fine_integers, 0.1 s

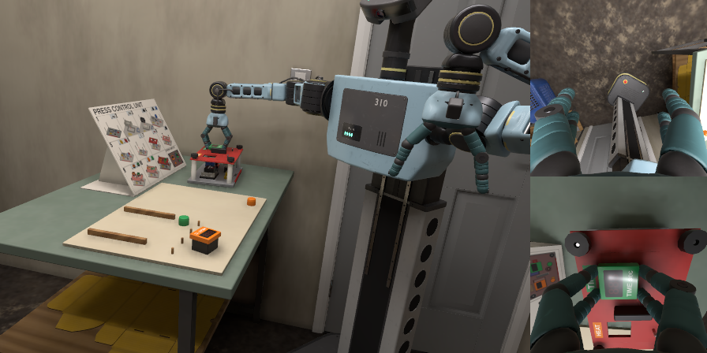R 145 -700 910, 0 0 -100, -75 66 0, 47, tips 19 -32 131, 19 32 131, -19 32 131, -19 -32 131. L 301 299 1092, 0 0 -100, 48 -88 0, 112, tips 19 66 131, 19 -66 131, -19 -66 131, -19 66 131. Base. Camera 894 606 1237, -59 -76 -28, -80 59 9
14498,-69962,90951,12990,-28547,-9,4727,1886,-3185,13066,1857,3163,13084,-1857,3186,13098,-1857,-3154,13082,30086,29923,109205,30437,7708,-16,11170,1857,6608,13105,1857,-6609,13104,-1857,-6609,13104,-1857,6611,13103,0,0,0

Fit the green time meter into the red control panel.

14491,-69956,90826,12991,-28548,16,3225,1886,-1873,12796,1857,989,12576,-1857,1009,12592,-1857,-956,12513,30075,29950,109171,30428,7708,-20,11170,1857,6610,13104,1857,-6609,13104,-1857,-6609,13104,-1857,6614,13101,5,-4,1
